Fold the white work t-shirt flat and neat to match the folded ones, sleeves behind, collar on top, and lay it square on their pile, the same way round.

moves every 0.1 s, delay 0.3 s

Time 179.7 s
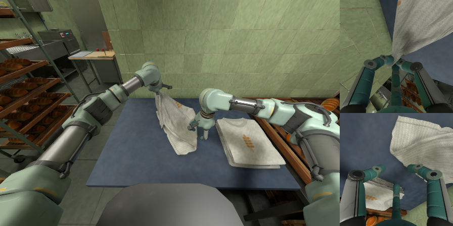C542 R538624348502599512496488599056t500464647i531518646m468518647e601564313 L478600417501577564525562426001t500504647i513492647m496495649e432567326 E500542

R480514494498508502500e483514507
R481514495498508501500e484515506
R482514494499508501500
R483515495499508501500
R484516495498508501500
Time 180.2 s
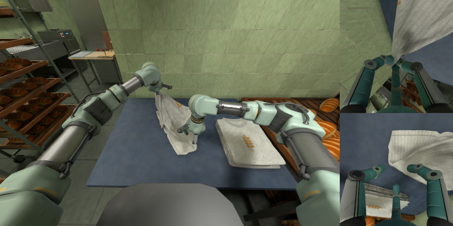C542 R529631346503600509509491599056t500464647i531518646m468518647e593569316 L478600417501577564525562426001t500504647i513492647m496495649e432567326 E500542

R485516496498508501500
R486516496498508501500
R488516496499507501500
R489517496499507501500
R491517497499507501500
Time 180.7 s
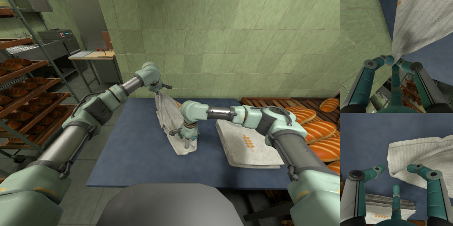C542 R522639345502600505523494597056t500464647i531518646m468518647e587573318 L478600417501577564525562426001t500504647i513492647m496495649e432567326 E500542

R491517497498507501500
R493517497498507501500
R494516497498507501500
R495515497499507501500
R496515498499506501500
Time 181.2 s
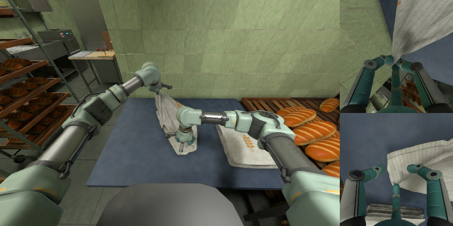C542 R517647344501600502533498594056t500464647i531518646m468518647e582579319 L478600417501577564525562426001t500504647i513492647m496495649e432567326 E500542

R497515498499505501500
R498514498499504500500
R498513498500503500500
R499512499
R499511499
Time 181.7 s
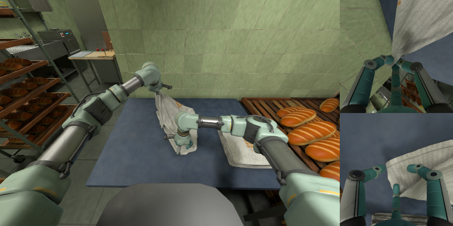C542 R516654343500600500542500591056t500464647i531518646m468518647e581583318 L478600417501577564525562426001t500504647i513492647m496495649e432567326 E500542

R499509499
R499505499
hold
R500500498
hold
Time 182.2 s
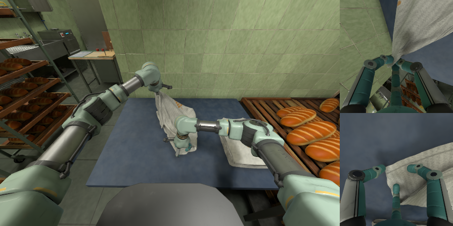C542 R515660343500600500543500590056t500464647i531518646m468518647e579587317 L478600417501577564525562426001t500504647i513492647m496495649e432567326 E500542

hold
Rt500505500i496498500m505498500
R500500499
Rt500505500
R500500499t500505500i496498500m504498500
Rt500505500i496498500m504498500
Rt500505500m504498500
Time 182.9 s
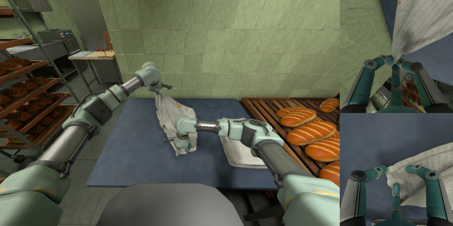C542 R515660343501600500543499590049t500468647i528516646m471516646e579587317 L478600417501577564525562426001t500504647i513492647m496495649e433567326 E500542

Rt500505500i496498500m504498500
Rt500505500i496498500m504498500
Rt500505500i496498500
Rt500505500i496498500m503498500
Rt500505500i496498500m503498500
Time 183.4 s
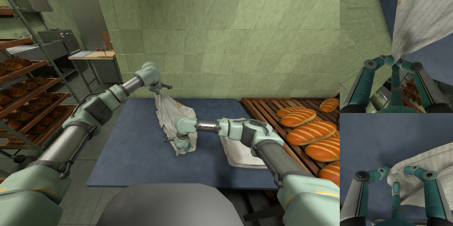C542 R515660343500600500543500590036t500476647i523514646m477514646e579588317 L478600417501577564525562426001t500504647i513492647m496495649e433567326 E500542

Rt500505500i496498500m503498501
Rt500505500i496497500m503498501
Rt500505500i496497500m503498501
Rt500505500i496497500m504498500
Rt500505500i496498500m504498500
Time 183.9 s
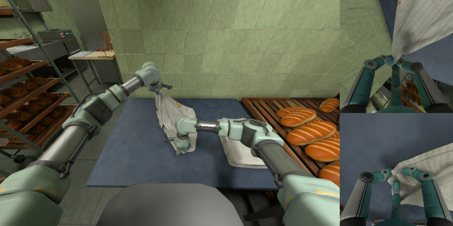C542 R515660343500600500543500590024t500483647i518511646m480511646e579588317 L478600417501577564525562426001t500504647i513492647m496495649e433567326 E500542

Rt500505500i496498500m504498500
Rt500505500i496497500m504498500
Rt500506500i495497500
Rt500506499m504498500
Rt500507499i494496499m504498500
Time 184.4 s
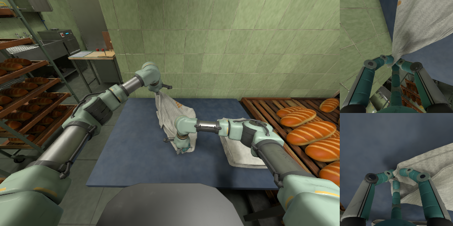C542 R515660343500600500543500590012t500490647i513508647m485508646e579587317 L478600417501577564525562426001t500504647i513492647m496495649e433567326 E500542

Rt500503499i498498499m504497500
Rm504497500
Rm505496499
Rt500507497i494495497m504497498
Rt500513493i486491492m511493493
Rt500519489i479487486m518489487
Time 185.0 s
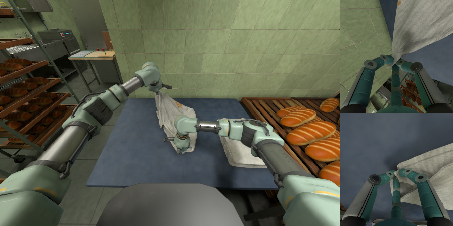C542 R515660343500600500543500590007t500492648i512508648m489507647e579587317 L478600417501577564525562426001t500504647i513492647m496495649e432568326 E500542

Rt500520488i478485484m520488486
hold
Ri479485485
R501500499
hold
hold
hold
R501500500
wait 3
R501500500
hold
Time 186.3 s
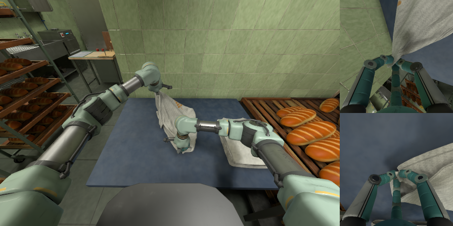C542 R515660344500600500543500590005t500494647i510508647m490507646e579588317 L478600417501577564525562426001t500504647i513492647m496495649e433568326 E500542

hold
hold
R501500500
hold
hold
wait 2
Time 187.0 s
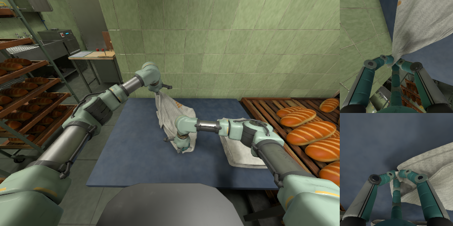C542 R516660344500600500543500590005t500494647i510508647m490507646e579588317 L478600417501577564525562426001t500504647i513492647m496495649e433568326 E500542

R501500500
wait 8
R501495497
R501491495500499500500 L499497498
R501487494501499500500 L499496497
R500485493501498500500e504496500 L498495496
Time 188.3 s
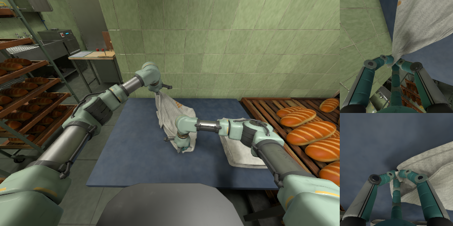C542 R516660345500600500543500590005t500494647i510508647m490507646e579587317 L478600417501577564525562426001t500504647i513492647m496495649e433567326 E500542

R501483494 L498495495
R501482494501499500500 L497495495
R502481494502499500500 L497495495
R502481494502498500500 L496495495
R502480495502498500500 L496494495
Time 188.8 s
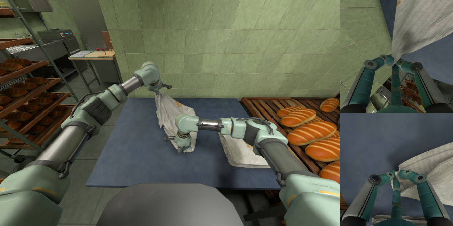C542 R516655342500600501542499591005t500494647i510508647m490507646e582584317 L477599416501577564525562426001t500504647i513492647m496495649e431567326 E500542

R503480496 L496493495
R503478496502498500500 L494493494
R504477496502498499500 L494493494
R504476496503498499500 L493492493
R504476496502498500500 L493492493
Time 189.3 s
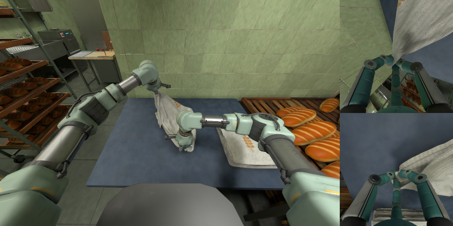C542 R517646341500600504540496592005t500494647i510508647m490507646e585578318 L476597415501577564525562426001t500504647i513492647m496495649e428567326 E500542

R505475497502498500500 L492491493500499499500
R505474498503498500500 L492491493
R505473498503498499500 L492490493
R506472498503497499500e505485500 L491491493
R506472498503497500500 L491490492e492493499
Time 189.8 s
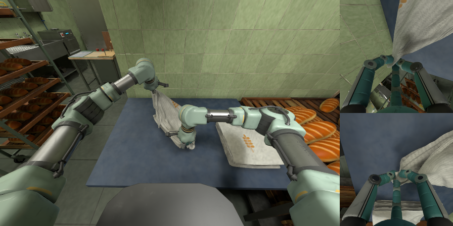C542 R519637340500600508536493593005t500494647i510508647m490507646e587571319 L473594413501577564526562426001t500504647i513492647m496495649e425566325 E500542

R506471498503497500500 L491490492
R507470499504498500500 L490488492
R508469500504497499500 L488488491499499499500
R510468502504497499500 L486487490
R511466503505497499500 L484486489
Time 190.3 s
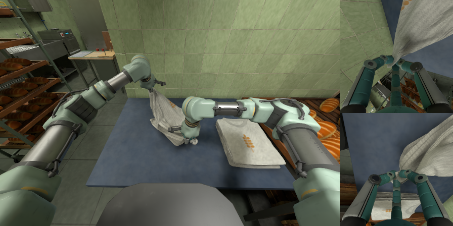C542 R522624339500599513532488594005t500494647i509508647m490507646e591563318 L469590410501577564526562426001t500504647i513492647m496495649e420564324 E500542

R513465504505497499500 L483485489
R515464506506497499500 L481483489500499499500
R517463507506497499500e513482491 L481481488499499499500
R518463509506496499500e515486490 L479481488499498499500
R518463510506496499500 L479481487
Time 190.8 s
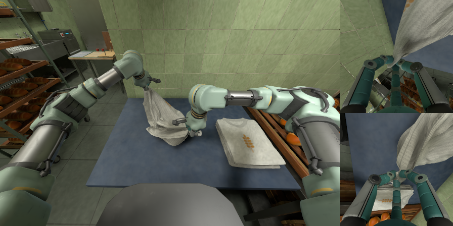C542 R527608341500598521527480594005t500494647i509508647m490507646e597549315 L461585406501577564528561426001t500504647i513492647m496495649e412561322 E500542

R518462511506496499500 L479481487499499499500
R518463511506497499500 L478481487499499499500
R518463511506497498500 L478481487499498499500
R518464512507497498500 L479481488
R517465512506497498500 L480481488499499499500
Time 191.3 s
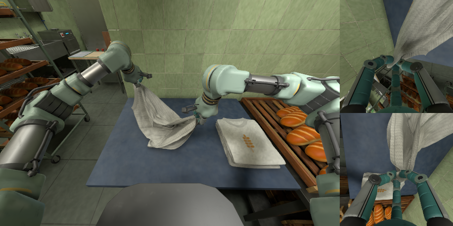C542 R536591347500595530521471593005t500494647i509508647m490507646e604541310 L452576401501578563530559425001t500504647i513492647m496495649e403556318 E500542

R516466512506497499500e507493493 L481483488499499499500
R515466512505497499500e505493494 L482483489499499499500
R513468511505497499500e504494495 L483483490499499499500
R513469512505498498500e502493496 L484484490499499499500
R512470512505498498500 L485485490499498499500
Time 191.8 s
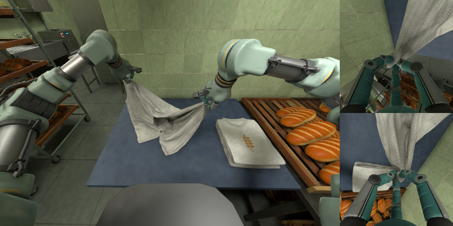C542 R543577352501592538517462591004t500494647i509508647m490507646e608535306 L443570397501579561532558425001t500504647i513492647m496495649e397552315 E500542

R512471512505498499500 L485485490
R511471512505497499500 L486486490500499499500
R511473513504498499500 L486485490500499499500
R510473514504498498500 L487486491
R510473514504498499500 L487486491499499499500
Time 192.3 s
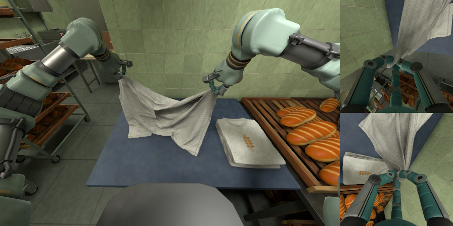C542 R549563359501589545512455589004t500494647i509508647m490507646e609531303 L436563393501580560535556425001t500504647i513492647m496495649e393548312 E500542

R510474514504498499500 L487487491499499499500
R510475514504498499500 L488486492499498499500
R509476514504498498500 L489487492
R509477514504498498500 L489488492
R508478513504498499500 L489488492500499499500
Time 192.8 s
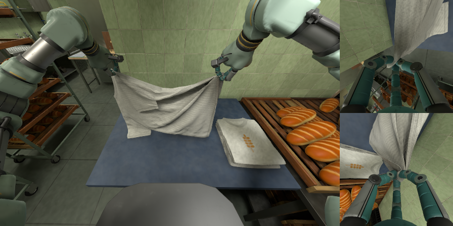C542 R554550367500586551508449586004t500494647i508508647m490507646e608527302 L429556389501580560537555425001t500504647i513492647m496495649e388544308 E500542

R507479513504499499500e492501507 L490489492
R507480513503499499500 L491489493500499499500
R507481513503499499500 L491489493
R507482512503499499500 L492490493499499500500
R506482512503499499500 L492490493499499500500
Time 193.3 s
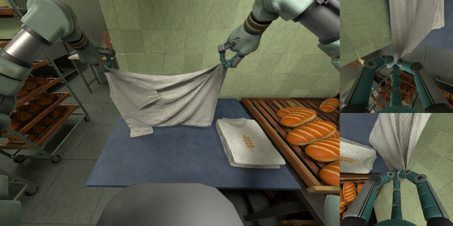C542 R558540373500583555504445583004t500494647i508508647m490507646e607526303 L424552386501581559539554426001t500504647i513492647m496495649e385542305 E500542

R506483511502499499500 L493491494499499499500
R506485510502499499500 L494491495500499499500
R504490506 L496494496
hold
R501498499501500500500
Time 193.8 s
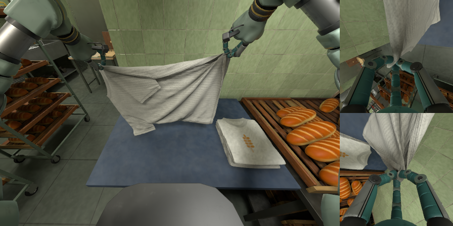C542 R561533380501582558502442582004t500494647i508508647m490507646e603524306 L420548384501581558540553426001t500504647i513492647m496495649e384539303 E500542

hold
L500498498
hold
hold
hold
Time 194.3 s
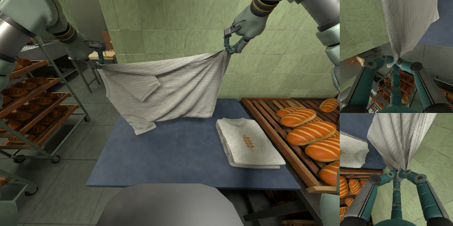C542 R562531382501581559501441581004t500494647i508508647m490507646e602524306 L419547383501581558541553426001t500504647i513492647m496495649e383539302 E500542

R501499498
hold
hold
R501498498
hold
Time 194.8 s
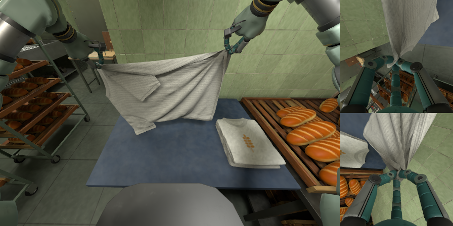C542 R562531382501581559501441581004t500494647i508508647m490507646e602524306 L419547383501581558541553426001t500504647i513492647m496495649e383539302 E500542

hold
hold
hold
hold
hold
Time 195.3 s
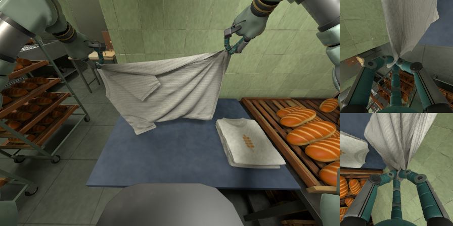C542 R562531382501581559501441581004t500494647i508508647m490507646e602524306 L419547383501581558541553426001t500504647i513492647m496495649e383539302 E500542

hold
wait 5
R500504504 L500503504
R501510510501500500500 L500508510501500500500
R501515515 L501513515
R501515517502500500500 L501514516502500500500
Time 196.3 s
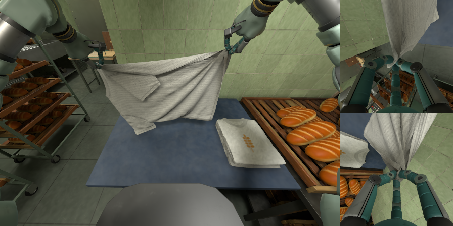C542 R562531382501581559501441581004t500494647i508508647m490507646e602524306 L419547383501581558541553426001t500504647i513492647m496495649e383539303 E500542

R500516516 L501514515
R500516515 L501514514
R500516513501500500500 L500514514
R500517513 L500515514501500500500
R501518513 L500516513502500500500
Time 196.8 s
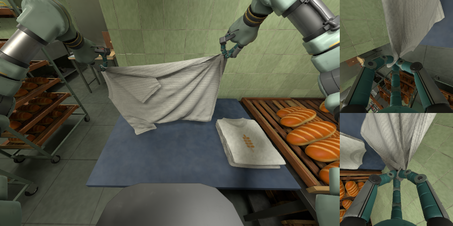C542 R562538389501580560501440580004t500494647i508508647m490507646e600531310 L419554390501580559541554426001t500504647i513492647m496495649e386544306 E500542

R501519513501500500500 L501516513
R501519512 L500516512
R500519510 L500516511
R500519509501500500500 L500517509
R500520507 L501517507
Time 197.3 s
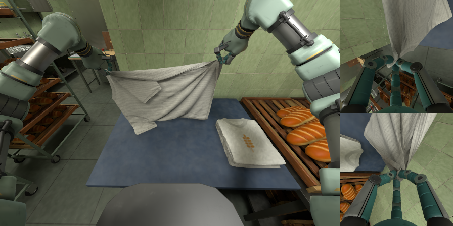C542 R562546396501579561501439579004t500494647i508508647m490507646e599536312 L419561397501580561541555427001t500504647i513492647m496495649e388549308 E500542

R500521505 L501517506
R501521503 L501517504
R501521501 L500518502
R501520499 L500517499
R500520496 L500517497
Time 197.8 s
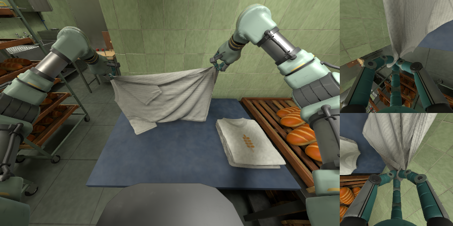C542 R562557401501579561501439579004t500494647i508508647m490507646e599544314 L419570402501579561541555427001t500504647i513492647m496495649e390555310 E500542

R500520494499500500500 L500516495
R500520491498499499500 L500516493
R500520488498498499500e504514499 L500516491499500500500
R500520485497498499500e505515498 L500516489e498513498
R501519484497498499500 L501515488498500500500
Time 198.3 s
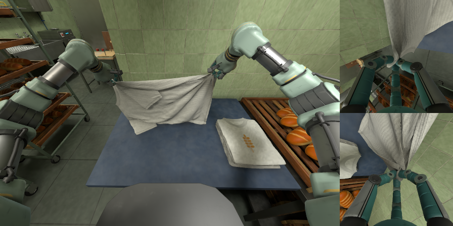C542 R562566401501579561501439579004t500494647i508508647m490507646e601549313 L419578402501579561541555427001t500504647i513492647m496495649e388559309 E500542

R501521482496498498500 L500517486
R500520481496498498500 L500515486498500500500
R500521480496498498500 L500516485498500500500
R500522479495498499500 L501517484497500500500
R500523478495498499500 L500518484
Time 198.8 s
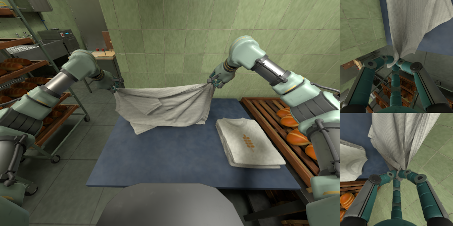C542 R562576395500582557497443582004t500494647i508508647m490507646e605554311 L419586398501581559541554426001t500504647i513492647m496495649e385564306 E500542

R501524478495498499500 L500520483498500500500
R500525477495498499500 L500521483497500500500
R500526477495498499500 L500522482497500500500
R500528474494498499500 L499523480497500500500
R501529472494497499500 L500526477497500500500
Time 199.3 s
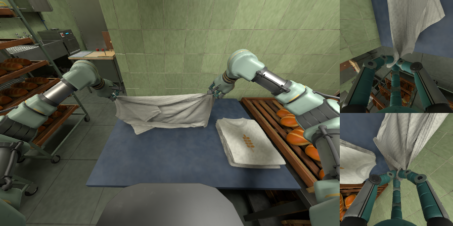C542 R562589384501586551493449586004t500494647i508508647m490507646e610559307 L419597391501583556541551424001t500504647i513492647m496495649e381569301 E500542

R501530470494497499500 L499527475496500500500
R501531469494497499500 L500528474495500500500
R501532468493498499500 L499527474495500500500
R501531468493498499500 L500527474496500500500
R501531467493498499500 L499527474496500500500
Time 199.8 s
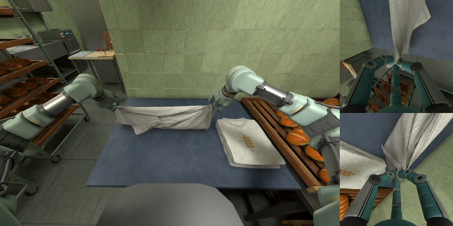C542 R562601374500590544488457589004t500494647i508508647m490507646e614564303 L419608382501585552541547422001t500504647i513492647m496495649e377573296 E500542

R501530468493498499500 L499526474496500500500
R501530469493499499500 L499525475496500500500
R501529470493499500500 L500524476496500500500
R501527472494499500500 L500522478496500500500
R501526473494499500500 L499519480497500500500
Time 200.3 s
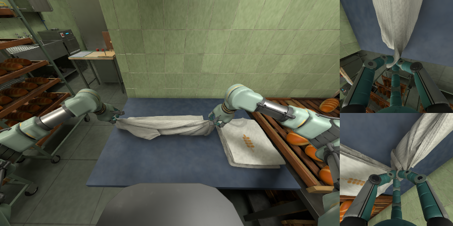C542 R562617359500594534485467593004t500494647i508508647m490507646e619569298 L418621371500589546541542419001t500504647i513492647m496495649e373577290 E500542

R501524475494500500500 L499518481497500500500
R500523475494500500500 L499518481497500500500
R501522476494500500500 L499518482497500500500
R501522477494500500500 L499517483497500500500
R501521478494500500500e500514494 L500515483497500500500
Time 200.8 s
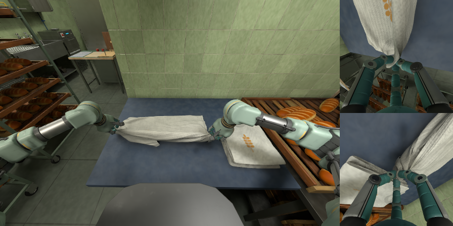C542 R562631345500597523484477596004t500494647i508508647m490507646e622575293 L418633360500591540541537417001t500504647i513492647m496495649e370580284 E500542

R500520479495500500500 L500514484497500500500
R500520479495500500500 L500514484
R501519479495500500500 L499513485498500500500
R501518480495500500500 L499513486498500500500
R501517481495500500500 L499511487498500500500
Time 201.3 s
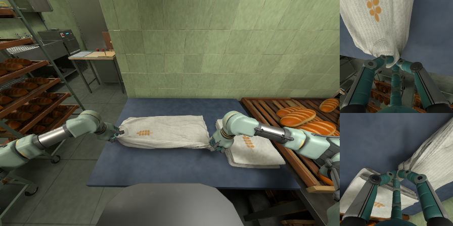C542 R562641336500599515483485598004t500494647i508508647m490507646e622580290 L417640353500593536541533415001t500504647i513492647m496495649e368582281 E500542

R500516483496500500500 L500511487498500500500
R500515483496500500500 L500510488498500500500
R500514484496500500500 L500509489498500500500
R501514484496500500500 L499509489
R501512486496500500500 L499508489499500500500
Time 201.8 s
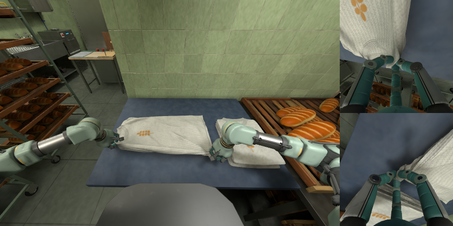C542 R562651326500600507483493598004t500494647i508508647m490507646e623584287 L417647347500594533541530414001t500504647i513492647m496495649e367584277 E500542

R501511487496500500500 L499506491499500500500
R501507491 L500503494
L500501497
hold
hold
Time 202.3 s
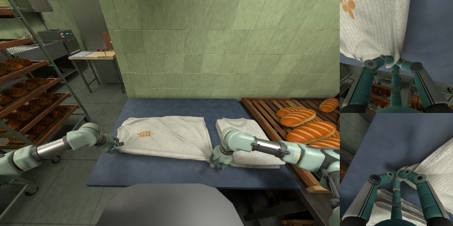C542 R562657320500600500483500599004t500494647i508508647m490507646e623587285 L417651342500595531541528413001t500504647i513492647m496495649e367585275 E500542

hold
hold
hold
R500499500 L501499500
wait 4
Rt500516491i484487488m517490489
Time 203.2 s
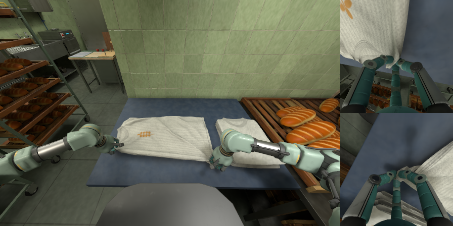C542 R562658320500600500483500599004t500494647i508508646m490507646e623587285 L417652342500595531541528413001t500504647i513492647m496495649e367585275 E500542

R501498498t500498497i499496496m502498496
R501497498t500479499i518507500m484508500
R501496498t500468499i525511500m476513501
R501496498t500469500i527514501m474515502
R501496498t500483500i515508501m485509501
R500496498t500495500i506503500m495503500
R500497498
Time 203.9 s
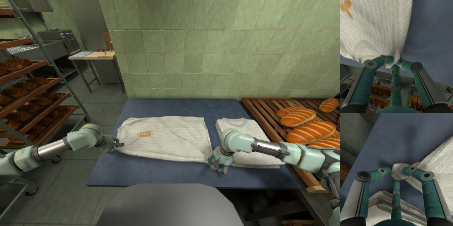C542 R563657319500600500483500599051t500465647i528516646m471517647e623587285 L417652342500595531541528413001t500504647i513492647m496495649e367585275 E500542

R500497497t500501500
R501497497
R501496498
R501496498500501500500
R500493499500503500500
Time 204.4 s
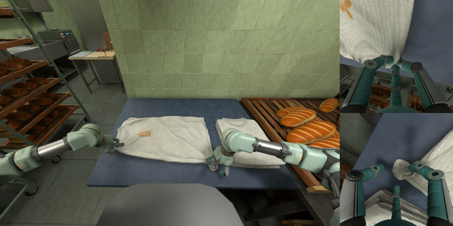C542 R563656319500600500483500599063t500460647i534519646m466520647e624586285 L417652342500595531541528413001t500504647i513492647m496495649e367585275 E500542

R501491499500505500500
R501489499500506500500
R501488499500507500500
R501488499500507500500
R501488499500507500500
